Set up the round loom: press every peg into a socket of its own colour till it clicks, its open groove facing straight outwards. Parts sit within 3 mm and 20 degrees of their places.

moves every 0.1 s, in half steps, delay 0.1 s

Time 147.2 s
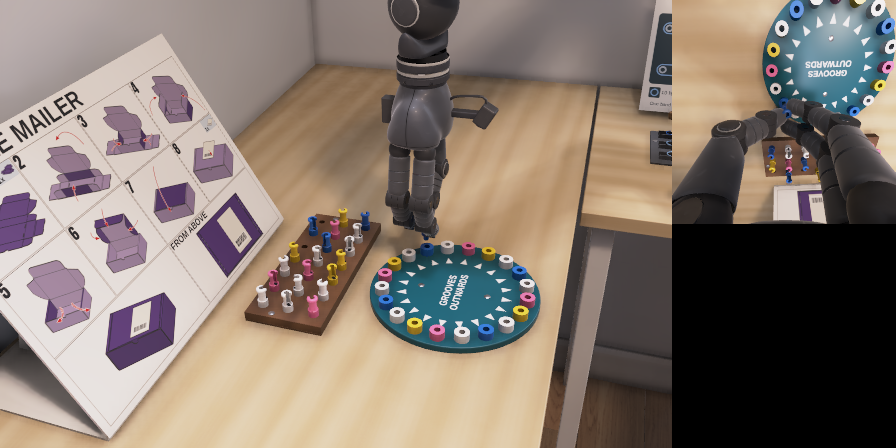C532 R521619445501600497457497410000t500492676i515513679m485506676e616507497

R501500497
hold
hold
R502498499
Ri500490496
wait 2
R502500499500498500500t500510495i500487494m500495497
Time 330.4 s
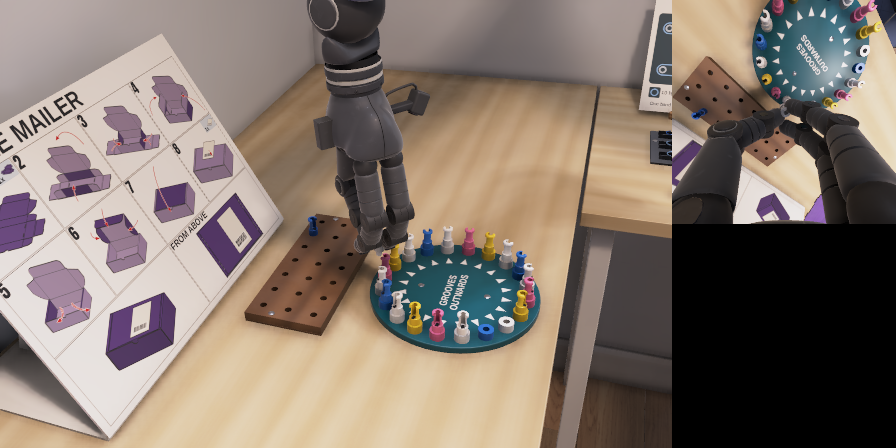C532 R507613424507600495537492407000t500490676i515510678m485504676e595505482

R597500443494546494500e539524551
R595498444495546496500
R589498450495542496500
R575502457495534496500
R556508468495524496500e519518526
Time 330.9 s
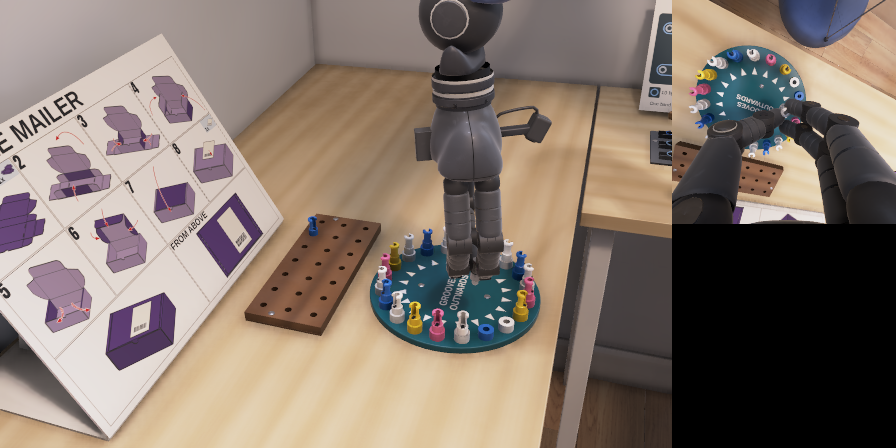C532 R532613411506599488496489401000t500490676i515510678m485504676e606510495

R533518478498516497500e507516517
R517526489499508498500e496522515
R506526494e493520512
R502522496
R501514497
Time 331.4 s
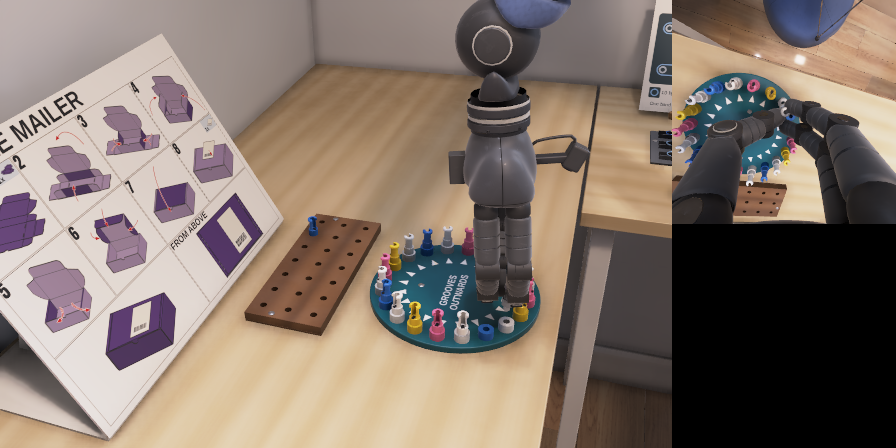C532 R538619407506599486486487402000t500490676i515510678m485504676e607514499

R502506499
hold
hold
R501498497
hold
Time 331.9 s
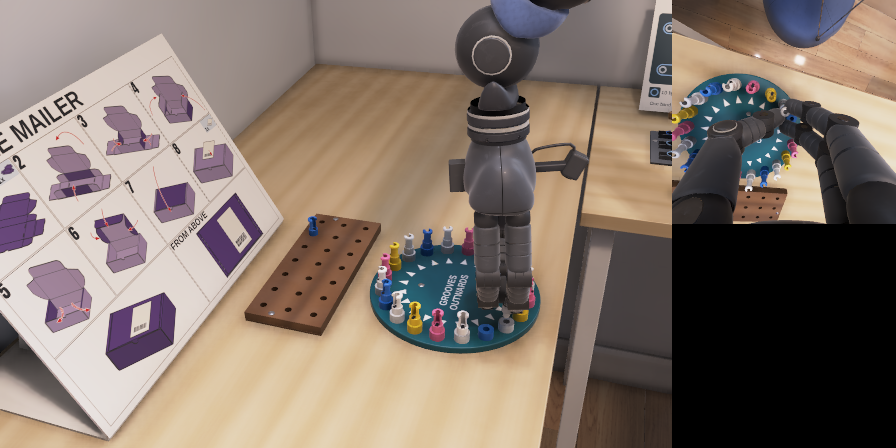C532 R539621407506599486486487402000t500490676i515510678m485504676e606516499

hold
hold
hold
R499500496503498493500t500509496i500488495m500495498
R497502495506494487500t500515493i500484493m500491496
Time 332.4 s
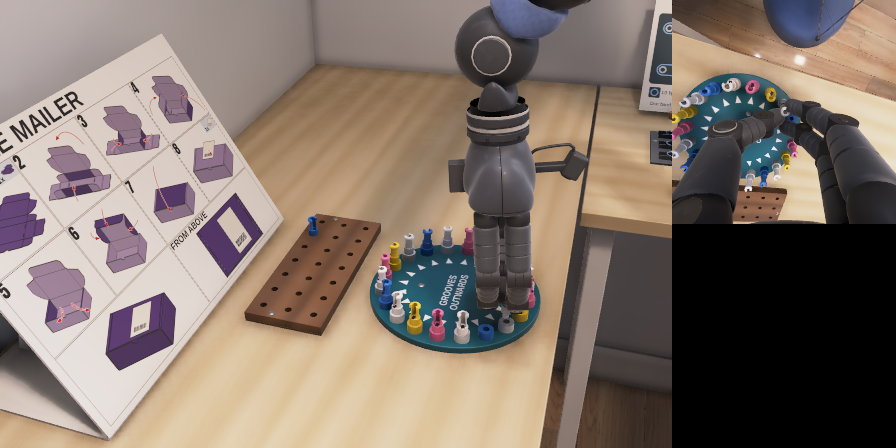C532 R539621407507599486486487402000t500490675i515510678m485504676e606516499

R496504493507492486500i500483493m500491496
R498502494508492487500
R501500497i500483492
R501500497t500515493m500492496
R502502499
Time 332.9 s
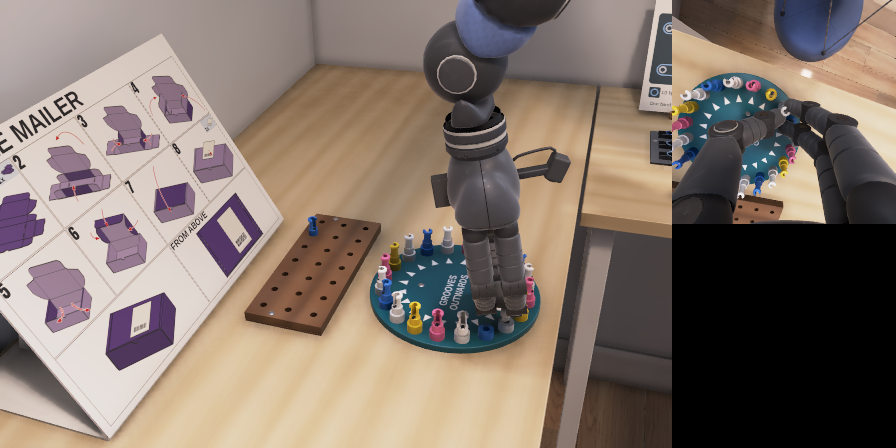C532 R538622406517598492491494401000t500491675i515509678m485502675e598512491

R502506499
R502512496
R502520496
R503528498
R503534498t500515493i500485494
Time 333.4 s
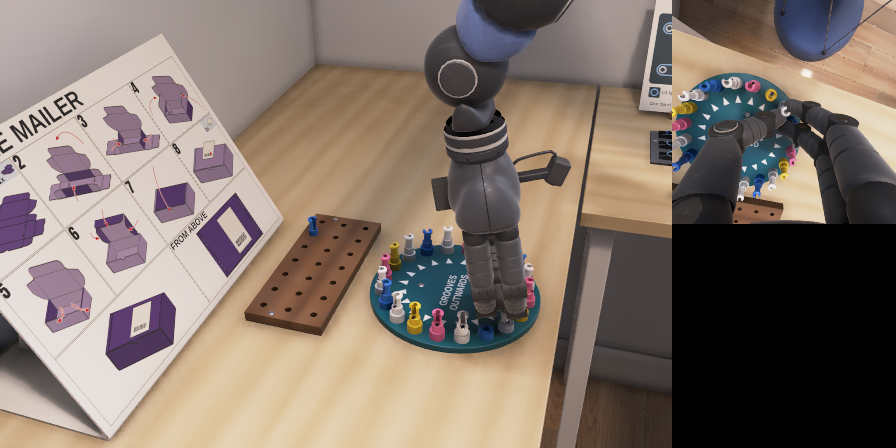C532 R538623406517598492491494401000t500492675i515509677m485502675e597513492

R503536498t500512495i500487496m500495498
R501532497t500508497i500490497m500498499e491514504
R501520497500500500500t500504500i500492499m500500501e497506502
R501510497
R501508497t500502500i500494499m500501501
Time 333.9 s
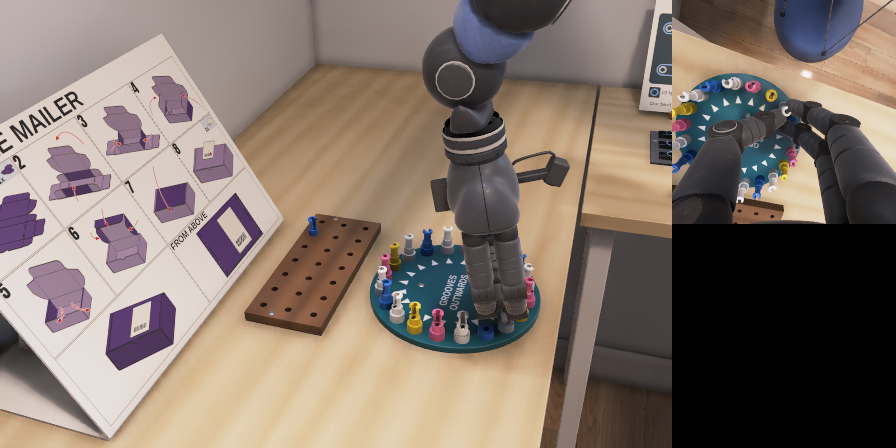C532 R538623406518598492491494401000t500491674i515510677m485503676e597513491

R503508498
R503508498
hold
hold
R502502496
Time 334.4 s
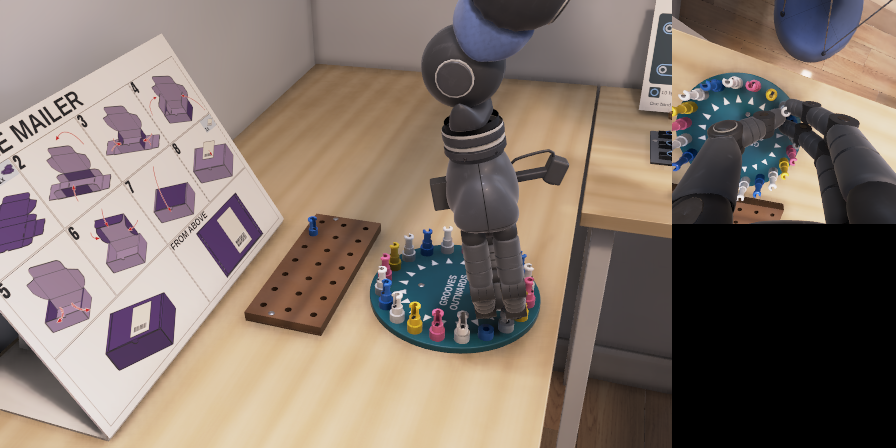C532 R538623406517598492491493401000t500491675i515510678m485503676e597513491

R502496496
R503494498t500505499i500493498m500499500
R503492498t500506498i500492497m500499499
R501492497t500507497i500491497m500498499
Rt500508496i500490496m500497498
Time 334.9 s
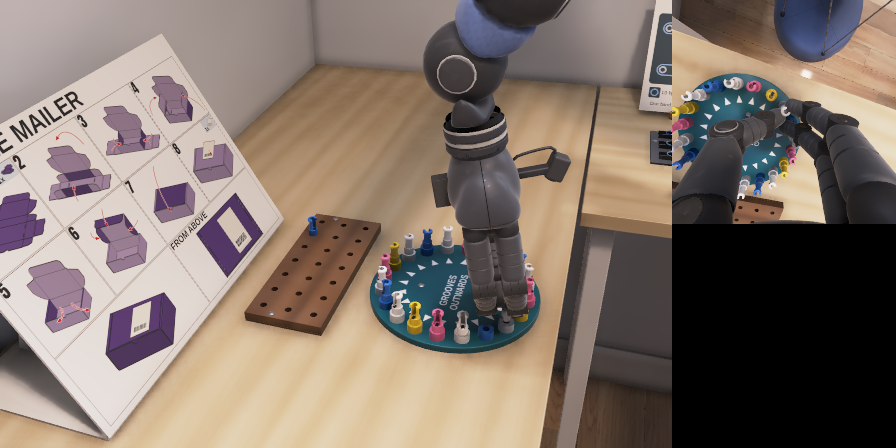C532 R538622406517598492491493401000t500491676i515510678m485503676e598512491

hold
hold
Rt500509496i500488495m500496498
hold
Rt500511495i500487494m500495498
hold
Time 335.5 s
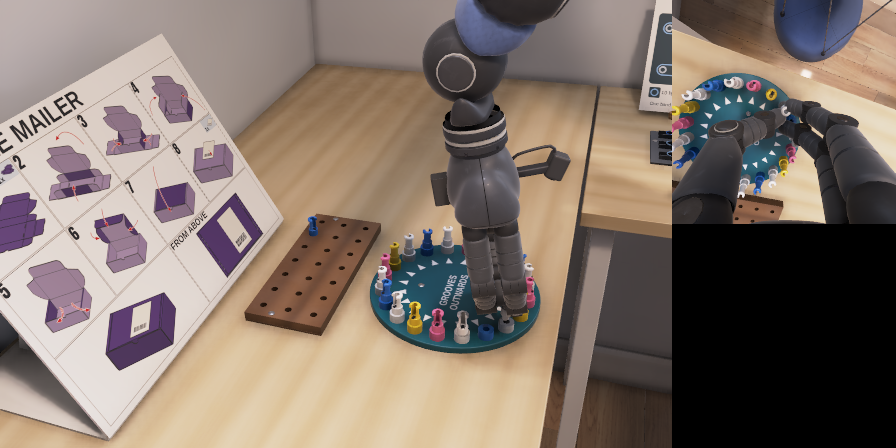C532 R538622406517598492491493401000t500491675i515510678m485503676e598512491

Rt500512494i500486494m500494497
hold
Rt500513494i500485494m500493497
hold
Rt500515493i500484493m500492497
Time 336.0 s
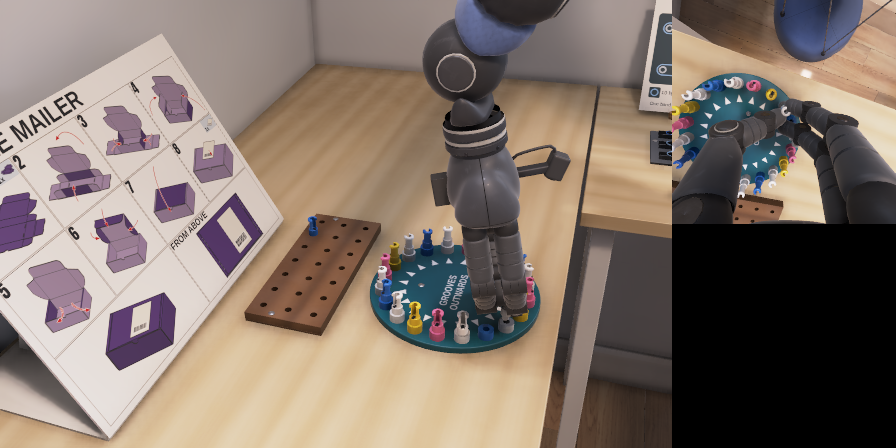C532 R538622406517598492491493401000t500492675i515510678m485502675e598512491

hold
Rt500516492i500482492m500491496
R502498499501500497500
R502500499502504492500e495482477
R499502498504506488500e492468462
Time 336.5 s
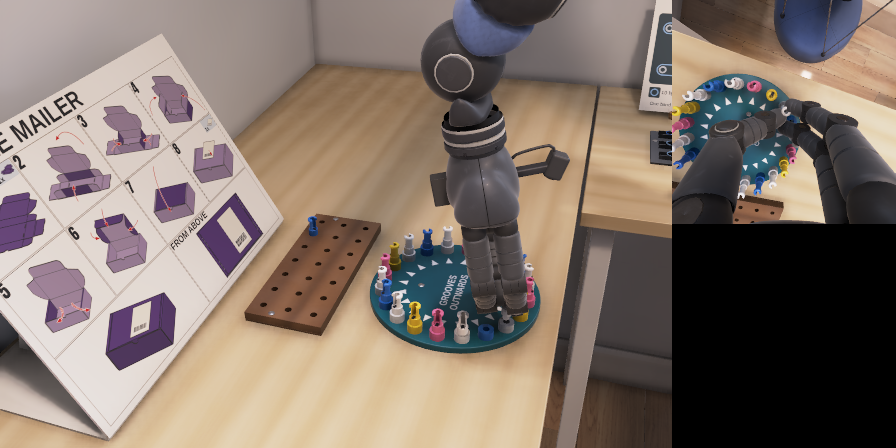C532 R538622406519598492490494401000t500492675i515510679m485501676e598512491

R499498496503504491500
R501500497
R501502502
R502504499
R501506497
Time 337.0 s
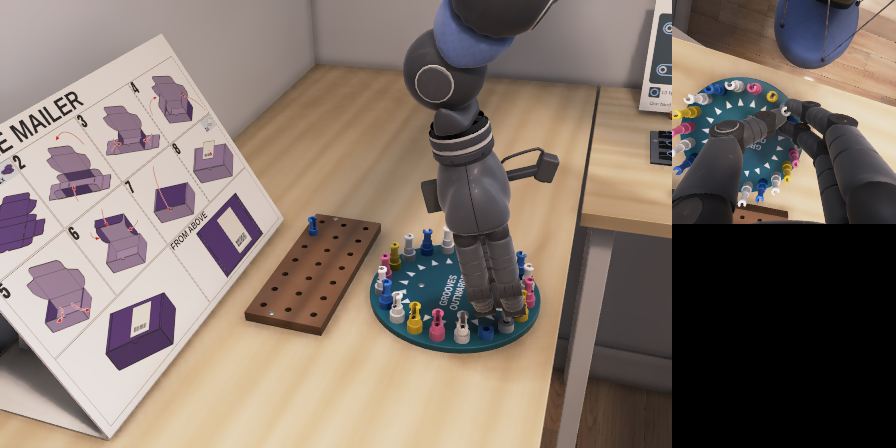C532 R538623407524597493487496401000t500492675i515510679m485501676e596508486

R501508497
hold
hold
hold
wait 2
R503500498
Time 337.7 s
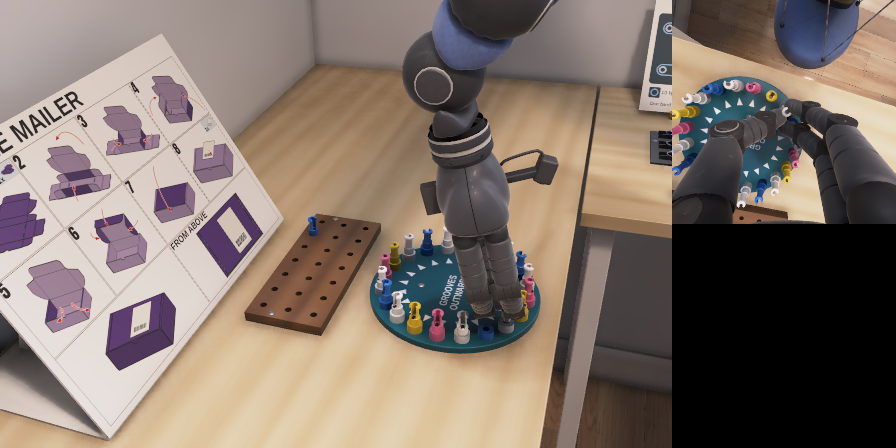C532 R538623406524597493487496401000t500492675i515510678m485501676e595508486

R503496498e504496499
R502492499
R501490497
R501492497
hold
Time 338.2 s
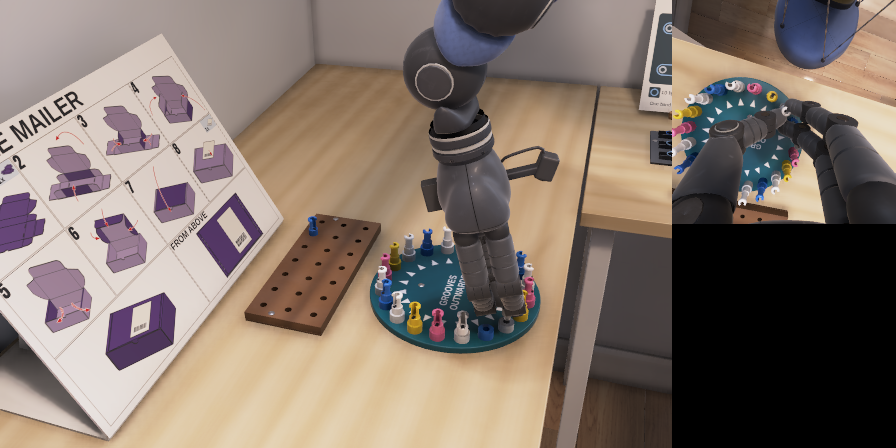C532 R538622406524597493487496401000t500492675i515510679m485501676e596507485

hold
hold
hold
R501498497498504501500
R502500499497506502500
R502502499
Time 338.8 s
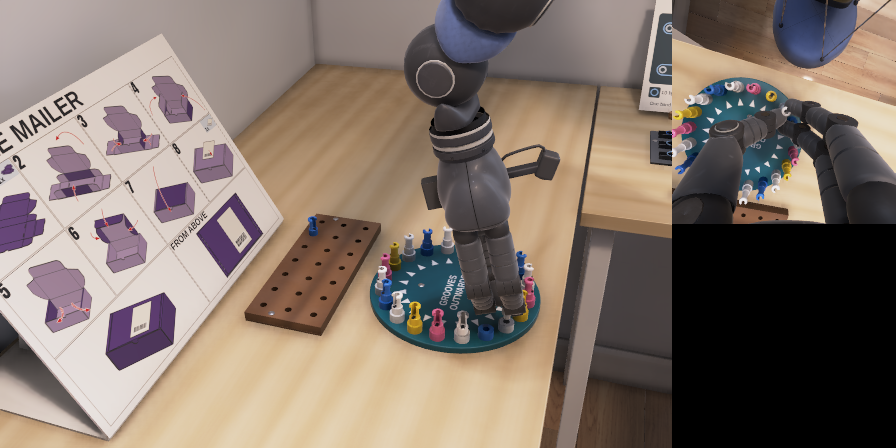C532 R538622406523597492486495401000t500492675i515510679m485501676e597507486

R501502497t500515493i500481491
R501502497
R501504497
R502506499
R502506499
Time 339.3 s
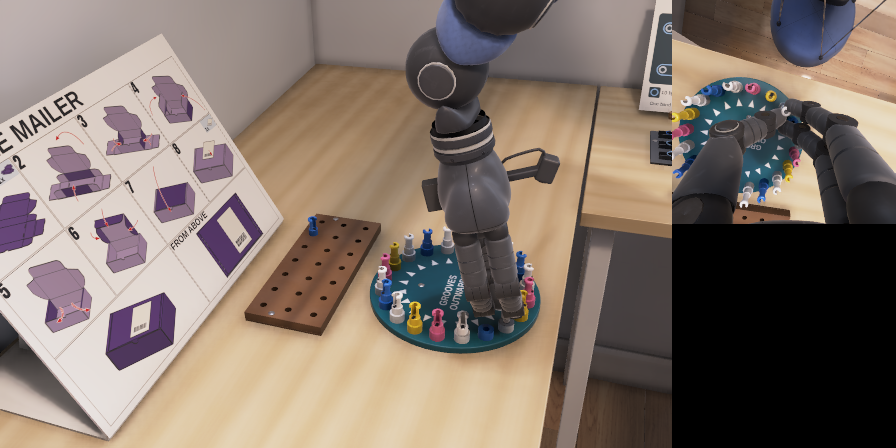C532 R538623406523597491485494401000t500492675i515510678m485501676e597509487

R502506496
hold
hold
R502504499
hold
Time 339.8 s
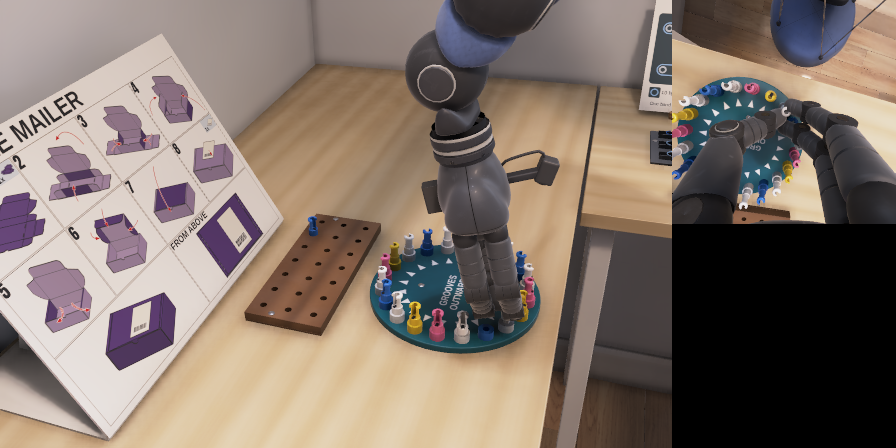C532 R538623406523597491485494401000t500492675i515510678m485501676e597509488

hold
R503508498
R505514497500500500500
R505522497
R503526498
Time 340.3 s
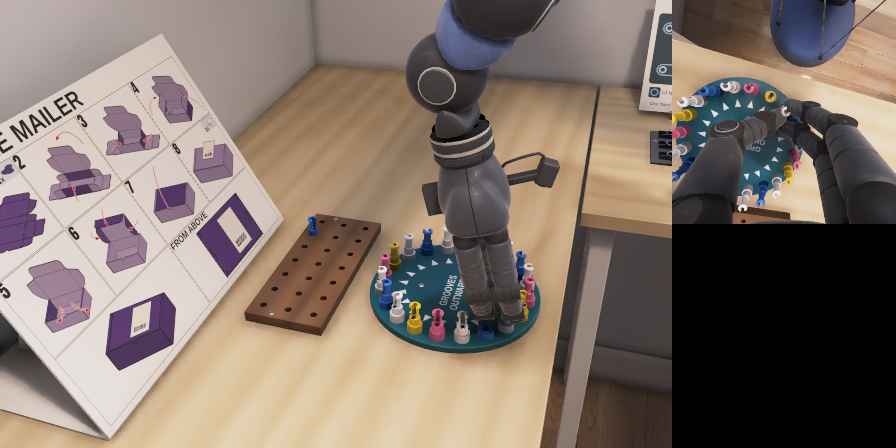C532 R538624406523597491485494401000t500492675i515509678m485501676e597510488

R503522498t500516492i500484493
hold
R503508498
R503496498
R503494498e507496503
R503494498e506496501
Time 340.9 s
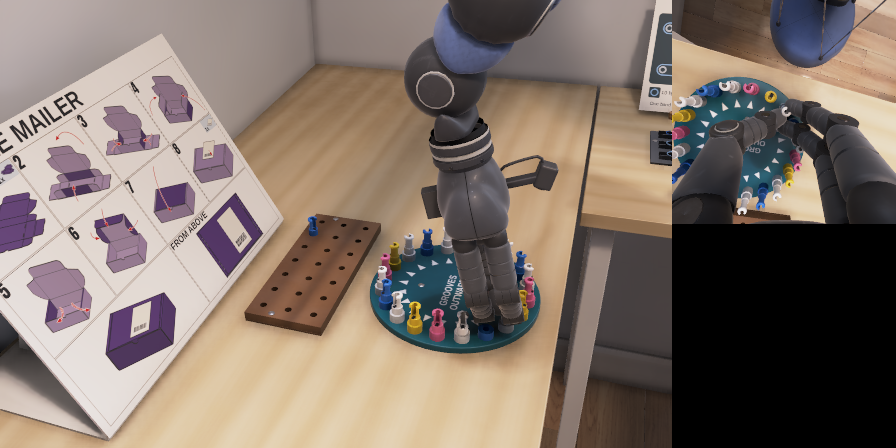C532 R538625407524597490485494401000t500492675i515510678m485501676e596511488

Re504498502
hold
hold
Rt500508497i500491497m500496498
R501496497t500499500i500499500m500499500
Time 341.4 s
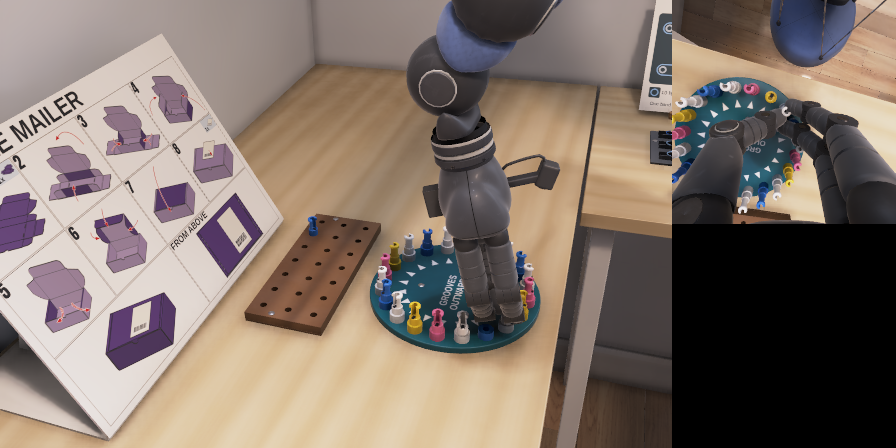C532 R538625407523597491485494401000t500492675i515510679m485501676e597510488

Rt500499500i500501500m500502500
Rt500498500i500503500m500503500
Rt500497499i500504499m500504499
Rt500491500i500508499m500512501
Rt500486501i500510499m500515502
Rt500490501i500507499m500513502
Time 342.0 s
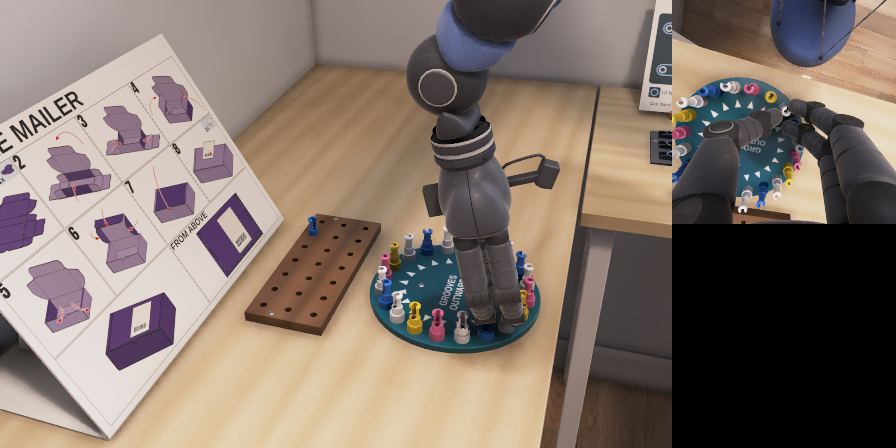C532 R538624406523597491485494401007t500484675i515517678m485510676e597510488

Rt500496501i500503500m500509502
Rm500507501
Rm500503500
Ri500499500m500503501
Rm500503501
R501494497
R501488497m500503502
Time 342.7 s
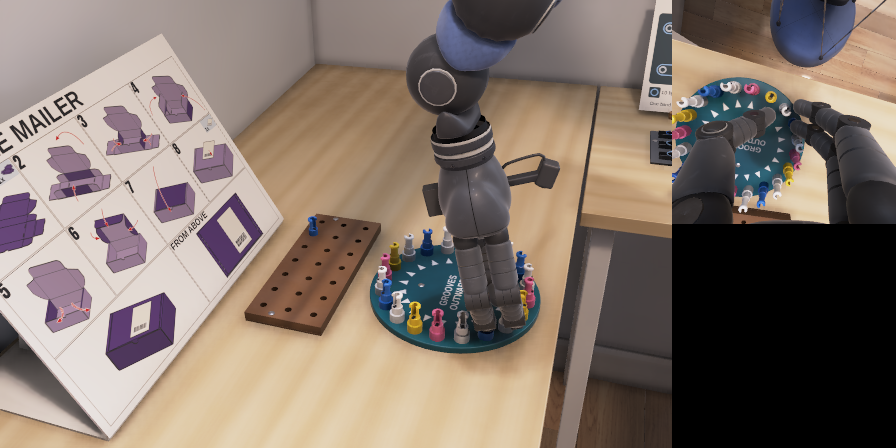C532 R538624407523597491485494401021t500477677i515521678m485520677e597510488

R501478497m500502501
R500472500m500499500
R497468502500496500500
R485470510499488503500
R470476520499478503500e501474476
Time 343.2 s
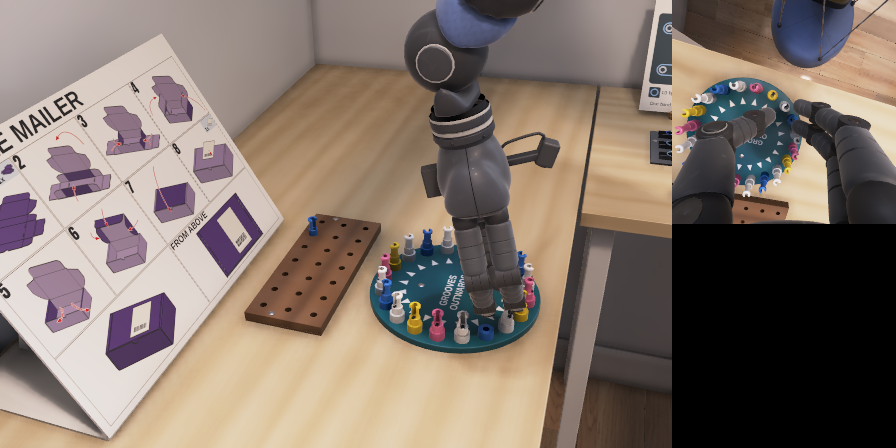C532 R537618407523597491487494401021t500477677i515521678m485522678e599507487

R456484534501464504500
R438490548502450506500
R426496559501442509500e481476457
R419498566499436510500e482478459
R418496569498434511500e486482464
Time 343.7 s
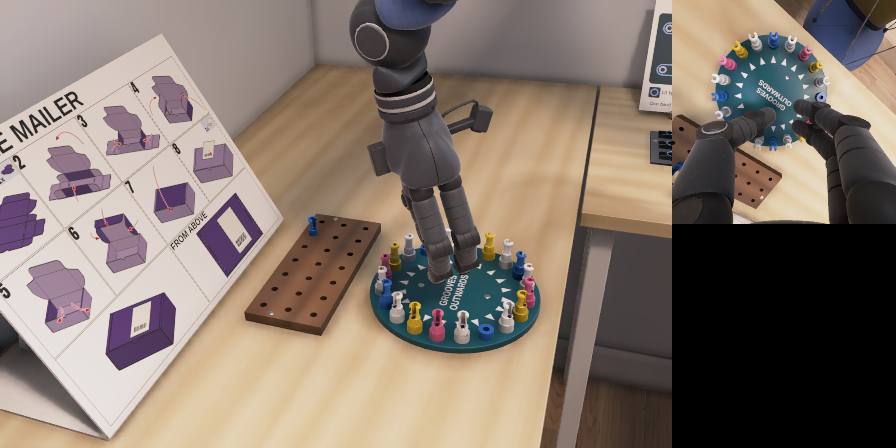C532 R521615420520598499529493405021t500477677i515521678m485521678e597500478

R419494570497434509500e486486471
R419496570497434509500e485492477
R418498571495432511500e483502485
R422498571494436509500e477522505
R426496569496438508500e474526508
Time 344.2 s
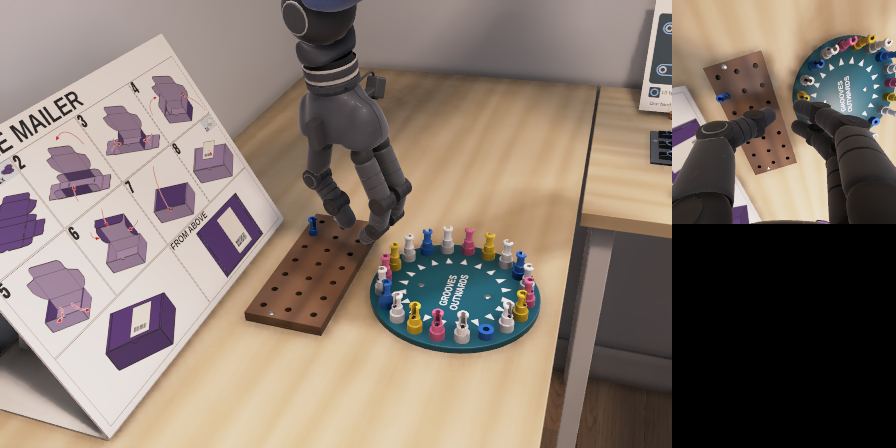C532 R499615440511599503580493441021t500477677i515521678m485521678e593497470

R436500559496446508500e474524505
R451502545496458505500e476530511
R468510531498472504500e478534517
R482522517499484503500
R493522504
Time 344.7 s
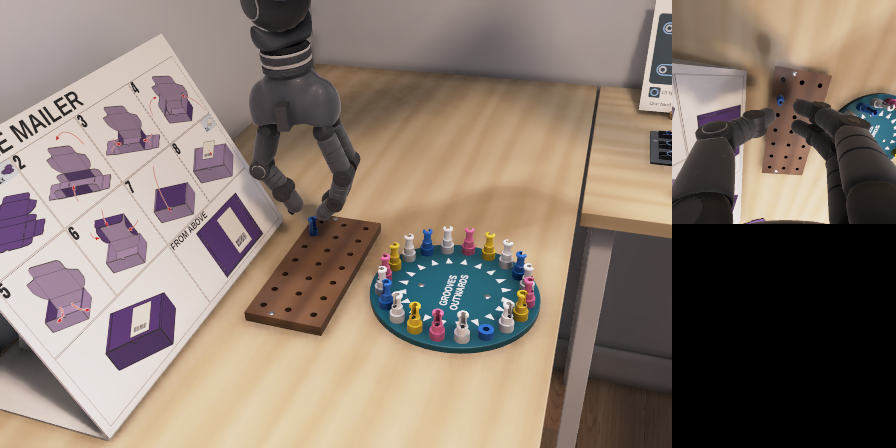C532 R485617454507600502597494477021t500477677i515521678m485521678e587503472

R497510499501498502500
R501502497
hold
hold
hold
R502506499t500505500i500495500m500494500
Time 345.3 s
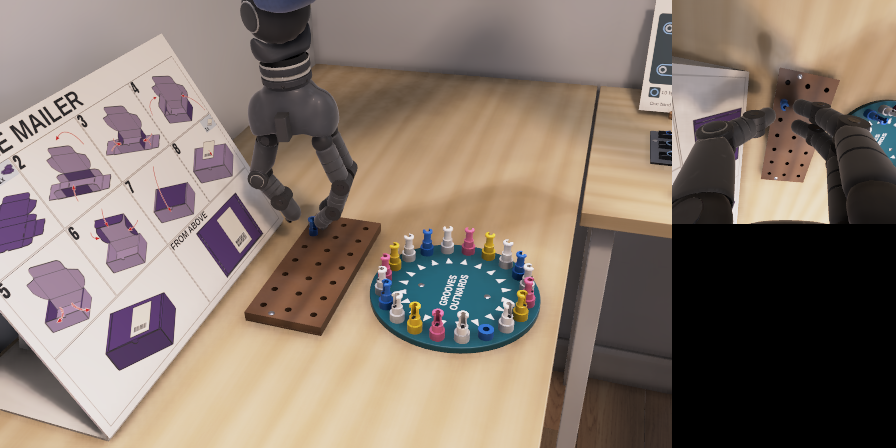C532 R484620454506600502598495478021t500477677i515521678m485521678e586505474

R503516498
R503522498t500505500i500495500m500494500
R502518499t500505500i500495500m500494500
R502512499t500505500i500495500m500494500
R501506497t500505500i500495500m500494500
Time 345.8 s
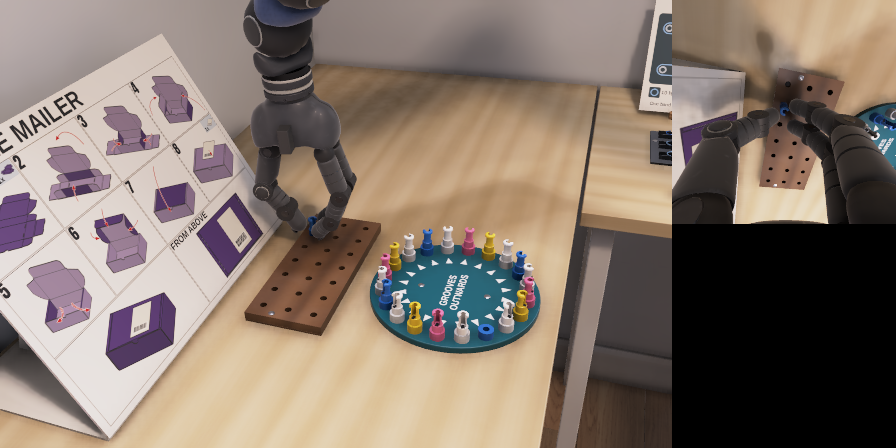C532 R485624454506600502598495478009t500484677i515515678m485514678e585508475

Rt500505500i500495500m500494500
Rt500501500i500499500m500499500
Rt500502499i500498499m500498499
Rt500503498i500497498m500498498
Rt500505498i500495498m500497498
